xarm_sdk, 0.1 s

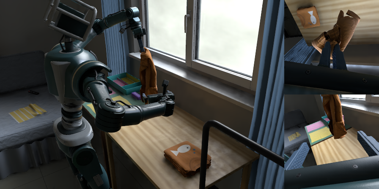R 338 -264 1149, 37 91 -17, 93 -37 1, 110. L 447 33 1289, 9 -27 -96, 42 88 -21, 7. Base. Camera -272 -1196 1674, 45 79 -42, 86 -52 -5
right.set_servo_cartesian([337.7, -263.7, 1148.7, 178.1, -80.1, 69.8])
right.set_gripper_position(850)
left.set_servo_cartesian([446.7, 32.7, 1289.0, -167.8, 11.3, 157.0])
left.set_gripper_position(55)
base.move(0.0, 0.0, 0.0)

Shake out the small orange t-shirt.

right.set_servo_cartesian([337.0, -264.4, 1148.6, 178.1, -80.1, 69.8])
left.set_servo_cartesian([458.2, 32.3, 1236.5, -168.0, 10.7, 156.9])
left.set_gripper_position(43)
base.move(-0.9, -0.3, 0.0)
